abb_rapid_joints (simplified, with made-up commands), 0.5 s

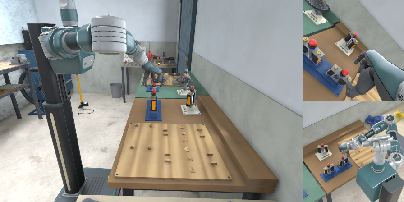R joints 100 37 -104 130 52 -74 88, 454 -4 165, 1 0 -100, 97 22 1, 38, tips 15 11 116, 15 85 118, 7 43 74, -10 41 64, -22 40 58. Torso joints 730. Base. Camera 498 -869 440, -6 92 -38, 100 7 1
MoveAbsJ [99.6,37.1,-104.2,129.8,52.1,-74.3,88.1], v10, fine, tool0;
g_MoveTo 38.4;
Set_thumb [15.0,10.9,115.8];
Set_index [14.5,85.3,118.4];
Set_middle [6.6,43.4,73.6];
Set_ring [-9.8,40.9,63.8];
Set_little [-21.8,39.7,57.7];
Set_torso [729.6];
Set_base [0.0,0.0,0.0];

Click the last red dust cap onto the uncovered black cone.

MoveAbsJ [108.9,55.9,-101.0,137.3,64.7,-72.7,74.0], v300, fine, tool0;
g_MoveTo 71.3;
Set_thumb [14.9,-12.1,123.2];
Set_index [15.2,104.6,123.8];
Set_middle [6.6,43.2,73.2];
Set_ring [-9.8,40.7,65.1];
Set_little [-20.9,39.1,59.7];
Set_torso [728.1];
